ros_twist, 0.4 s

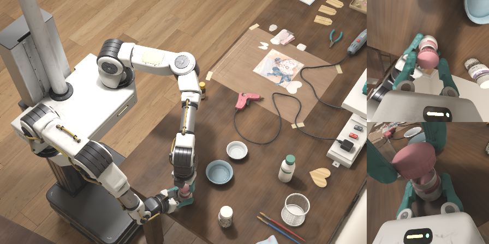R 496 6 21, 32 88 -34, 94 -34 0, 50. L 496 7 92, 0 0 -100, 98 17 0, 42. Camera 973 -594 1573, -35 45 -82, 80 59 -2

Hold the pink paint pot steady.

right_twist: {linear: {x: 0.000, y: 0.000, z: 0.000}, angular: {x: 0.00, y: 0.00, z: 0.00}}
right_gripper: {position: 0.042}
left_twist: {linear: {x: 0.000, y: -0.001, z: -0.039}, angular: {x: 0.00, y: 0.00, z: 0.00}}
left_gripper: {position: 0.037}
